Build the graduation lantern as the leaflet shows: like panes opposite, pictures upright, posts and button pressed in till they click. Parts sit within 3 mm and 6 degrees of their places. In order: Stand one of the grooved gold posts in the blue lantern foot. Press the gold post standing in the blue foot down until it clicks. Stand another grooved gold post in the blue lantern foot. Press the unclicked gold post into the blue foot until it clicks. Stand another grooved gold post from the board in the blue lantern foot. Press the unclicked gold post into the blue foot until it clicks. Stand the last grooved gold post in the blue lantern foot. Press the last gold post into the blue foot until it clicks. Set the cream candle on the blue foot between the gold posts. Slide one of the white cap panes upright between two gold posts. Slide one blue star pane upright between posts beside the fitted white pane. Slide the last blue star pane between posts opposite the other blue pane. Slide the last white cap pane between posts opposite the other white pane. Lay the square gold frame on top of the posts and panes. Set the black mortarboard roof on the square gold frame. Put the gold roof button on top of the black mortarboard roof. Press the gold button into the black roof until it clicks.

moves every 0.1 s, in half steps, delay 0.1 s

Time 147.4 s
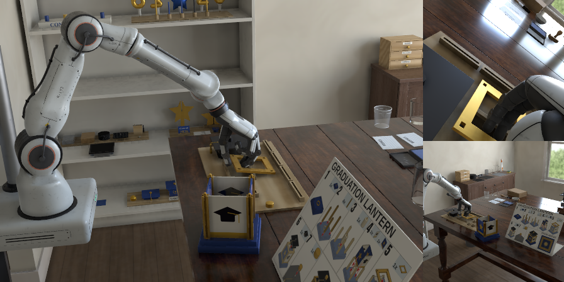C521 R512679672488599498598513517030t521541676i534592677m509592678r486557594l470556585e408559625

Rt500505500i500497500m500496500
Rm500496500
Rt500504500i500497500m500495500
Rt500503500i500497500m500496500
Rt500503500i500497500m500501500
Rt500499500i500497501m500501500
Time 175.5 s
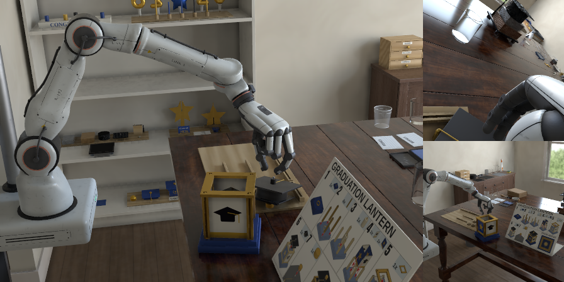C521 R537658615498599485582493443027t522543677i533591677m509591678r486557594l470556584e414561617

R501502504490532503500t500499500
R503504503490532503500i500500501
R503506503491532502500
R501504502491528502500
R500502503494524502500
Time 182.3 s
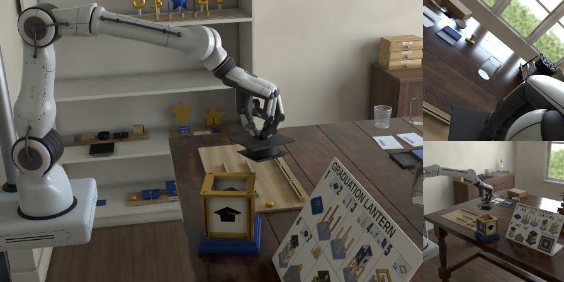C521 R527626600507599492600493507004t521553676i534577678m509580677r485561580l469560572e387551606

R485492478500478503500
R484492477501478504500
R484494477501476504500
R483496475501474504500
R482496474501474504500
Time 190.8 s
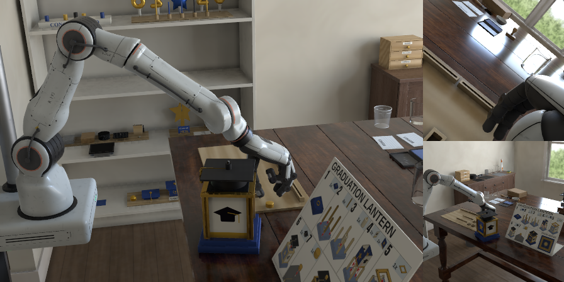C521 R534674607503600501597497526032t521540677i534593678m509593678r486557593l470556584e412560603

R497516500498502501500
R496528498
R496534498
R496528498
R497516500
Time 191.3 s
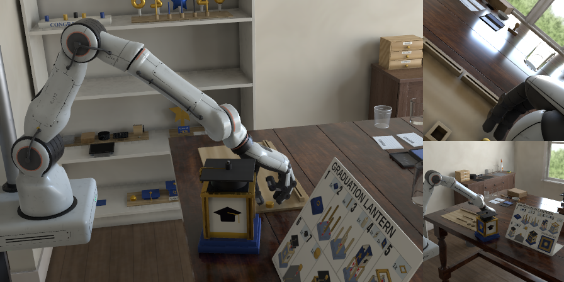C521 R534681607502600500597498525032t521540677i534593678m509593678r486557593l470556584e416561603

hold
hold
Rt500503500i500498500m500498500
Rt500505500i500495500m500496500
Rt500505500m500496500
Rt500506499i500495500m500496500
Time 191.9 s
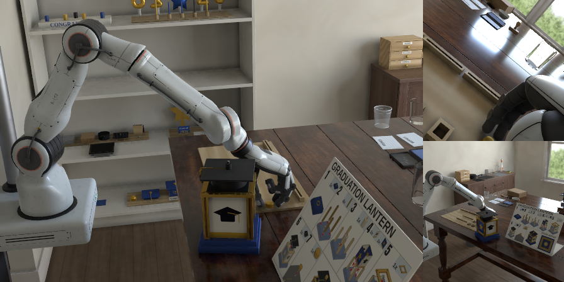C521 R534682607502600500597498525026t521542677i534589678m509590678r486557593l470556584e416561602

Rt500507499i500495500m500496500
Ri500495500m500496500
Rt500504500i500495500m500496500
Rt500501500i500495500m500495500
Ri499499500m501500500
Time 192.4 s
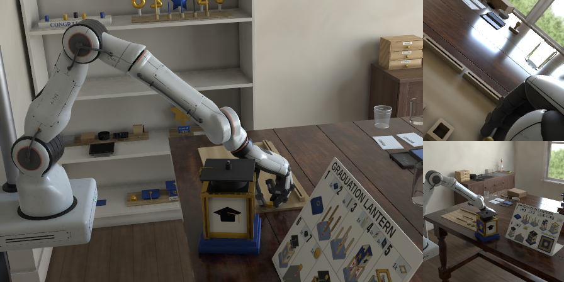C521 R534682607502600500597498525016t521547677i534583678m509585678r486557593l470556584e416561603

R497500500t500504499i499498499m500499499r500500499
Rt501509497i499498498m500498498r500500496l501500497
Rt501510497i499496498m499496498l501501496
R500498500r500500496
R500488500i499495499r500500496l501501496
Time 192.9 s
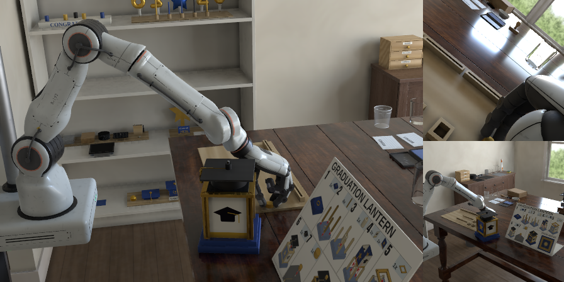C521 R534682607502600500597498525014t521549676i534583678m509585677r486557589l470557581e416562603

R497476500r500501496
R497468500r500501496l500501497
R499472498r500501496l500501497
R499484498
R497494500r500501496l500501497
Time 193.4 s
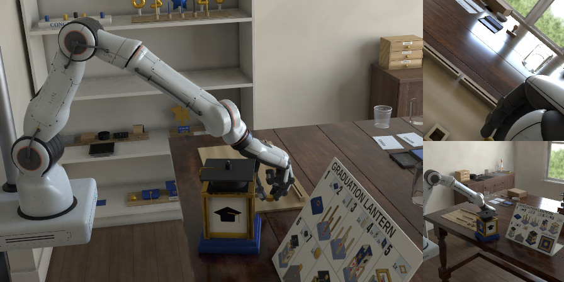C521 R534676607503600500597497525014t521549676i534583678m508585677r486558584l470558576e413560603

hold
Rr500501497l500501497
R499496498r499502498
R499486498
R497472500500502497500
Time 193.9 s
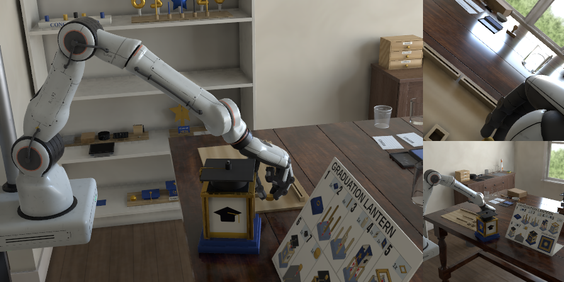C521 R534675607503600500597498525014t521549676i534583678m508585677r486560580l469559572e413560603

R496450498499504493500
R493432498500506490500
R489414493500508484500
R486404488502510480500
R483404483503512485500
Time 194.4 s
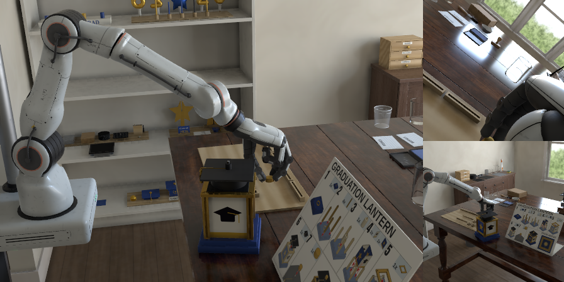C521 R533656605515599500597485518014t521549676i534583678m508585677r485560580l469559572e399554604

R481404477501514492500
R475410469500516497500
R467414459501516502500
R460428447501514502500
R453440435500516503500
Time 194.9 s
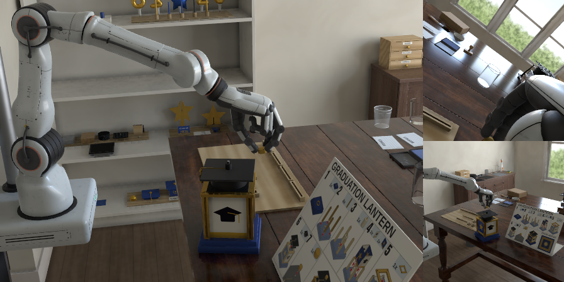C521 R525632596520598499598480504014t521549676i534583678m508585677r485560580l469559572e382550605

R447456427500516510500
R445470421503514516500
R446480420502512519500
R449482423501510520500
R456490435501506517500
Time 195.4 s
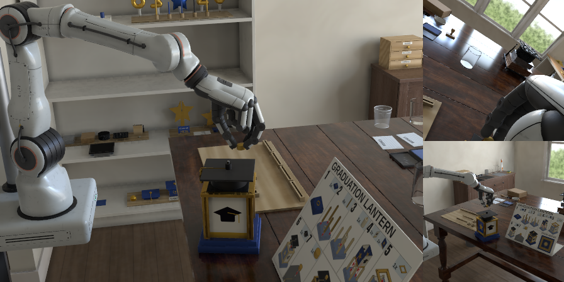C521 R510624576509600500599491491014t521549676i534583678m508585677r485560580l469559572e374549606

R463502448502506512500
R478516469501504507500
R491522489
R497516497
hold
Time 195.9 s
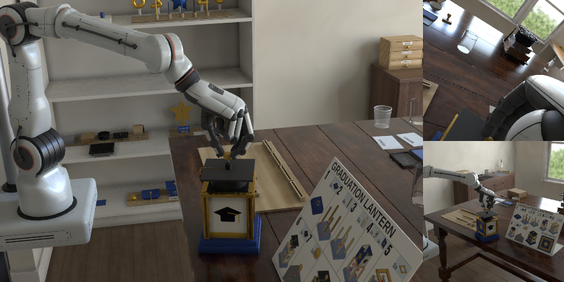C521 R504627568503600501599497488014t521549676i534583678m508585677r485560580l469559572e375549606

hold
R498500501
hold
R498502501
R498506501500500497500
R498506501
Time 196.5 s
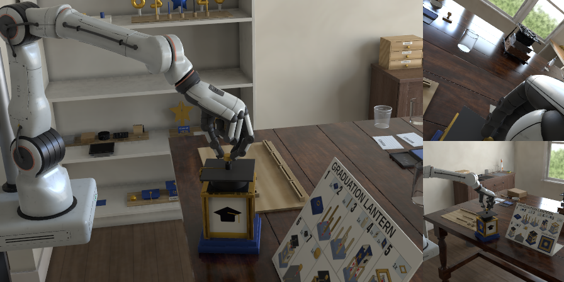C521 R504627568503600500599497488014t521549676i534583678m508585677r485560580l469559572e374549606

R497504500
R497504500t500508498r500501499
R500504500
R500502500
hold
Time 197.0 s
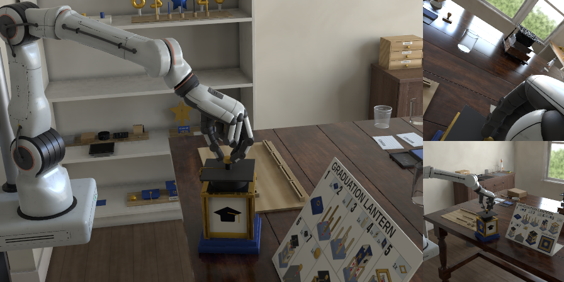C521 R505629569504600500599496488014t521549676i534583678m508585677r486561579l469559572e375549606

hold
hold
R498500501
R498502501t500506499i499496499m500497499
Rt500502500i500499500m500499500
R499500498t500499500i500501500m500501500
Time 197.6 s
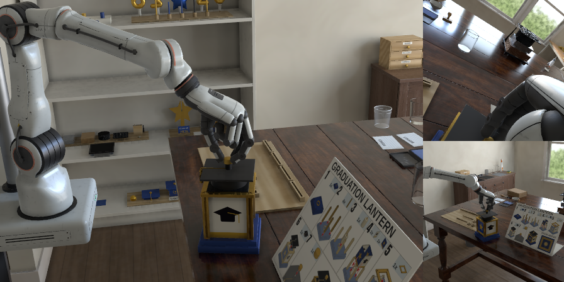C521 R504629569504600500599496488015t520548677i534583678m508585678r486561579l469559572e374549606

Ri500502500m500501500
Rt500498500i500502500m500502500
Rt500498500i500503500m500503500
Rt500497500i500503500m500504500
Ri500505500m500502500r500499502l500499502
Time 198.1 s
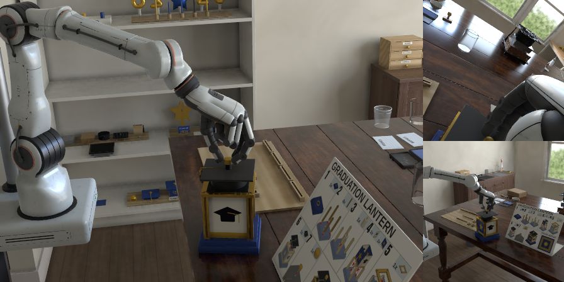C521 R504629569504600500599496488021t520545676i534587678m508589678r486561579l469559572e375549606

Rt501498500m500501500r501495505l501496504
Ri500502500r500497509l500499506
R498498501t501499500r500499506l501499504
R498490501r500500504l501499508
R500480500r500500503
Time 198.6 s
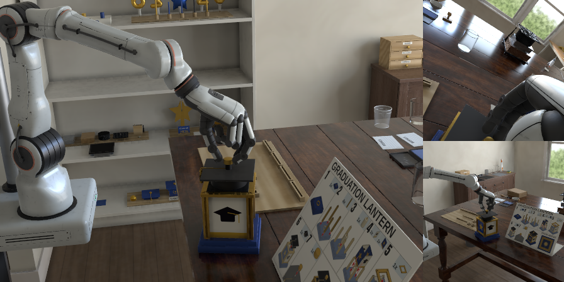C521 R504629569504600500599496488025t521543676i534590678m508590678r486557588l469556579e374549606

R515476496r500500503l501499505
R531480493r500500503
R535490492r500500503l500500501
R529500495r500500503
R517510496
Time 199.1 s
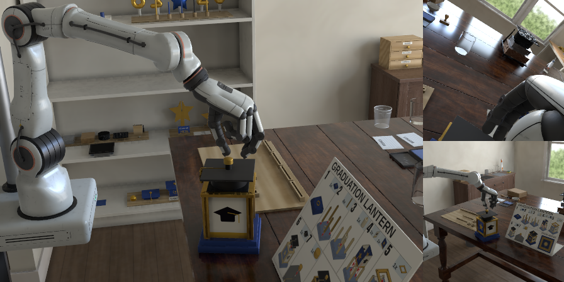C521 R511625567504600500599497488025t521543676i534590678m508590678r486557593l470555584e381550603

R504518499
R500520500
R500526500
R501532502
R501538502t499499501
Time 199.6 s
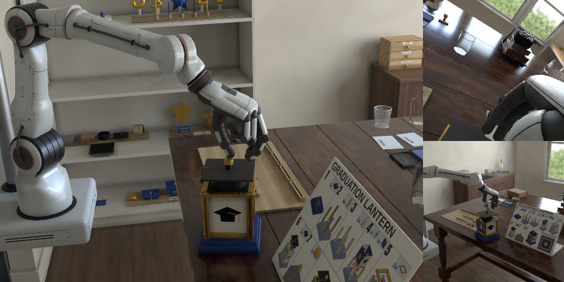C521 R512626567504600500599496488025t522543676i534590678m508590678r486557593l469555584e382550603

hold
hold
R501530502
R500518500
R498496501t499497502
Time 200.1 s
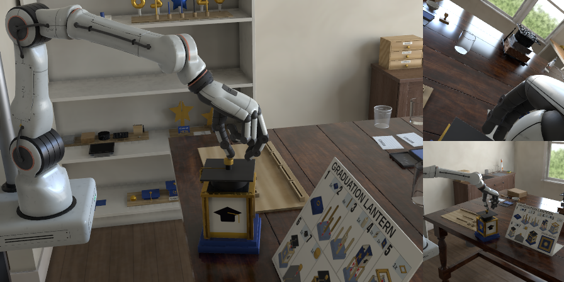C521 R512626567503600501599498488025t521544676i534590678m508590678r486557593l469555584e383550603

R497476500
R497466500
R496470501t500501499
R498486501t501502499
hold
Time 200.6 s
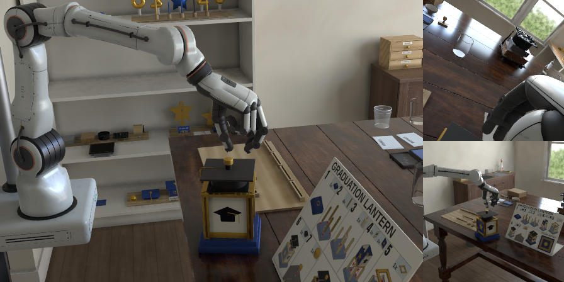C521 R512621567504600500599496488026t521542677i534590678m508590678r486557593l469555584e381550603

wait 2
R497498500
R497496500
R498486501
R496472501t500498500i500502500m501503500
R485450504t500492500i500508500m501508500
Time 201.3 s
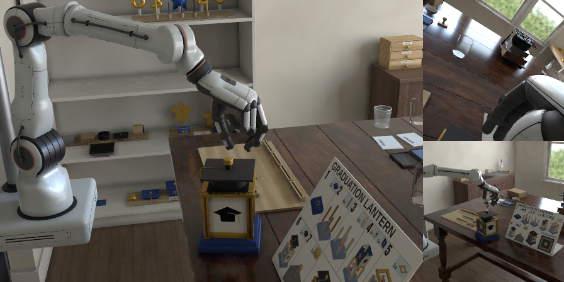C521 R512619567504600500599496488026t521543677i534590678m508590678r486557593l469555584e380550604

R469434507499500498500t500487500i500513500m500513500
R443434515498500494500t500484500i500516500m500516500
R419448521498500491500t500485500i500515500m500515501
R414458523498500491500i500509500m500510500
R424466520498500494500
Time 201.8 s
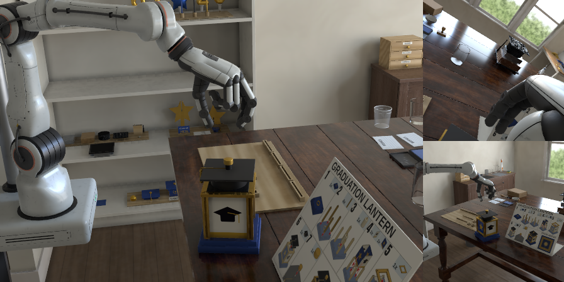C521 R499604571510599499599490488065t521524677i534610678m509610678r486557593l469555584e362550611

R443478515
R466488509500498500500
R487496503
hold
hold
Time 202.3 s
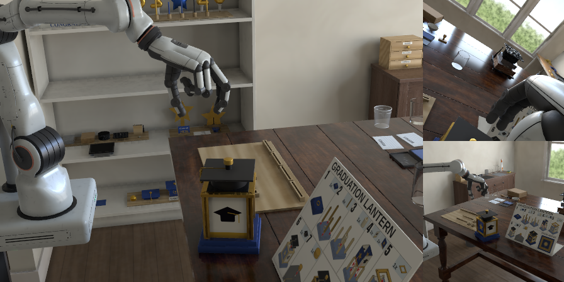C521 R488599574513599498598487489070t521521677i534612678m509613678r486557593l469555584e353551615

hold
hold
hold
hold
R500500500
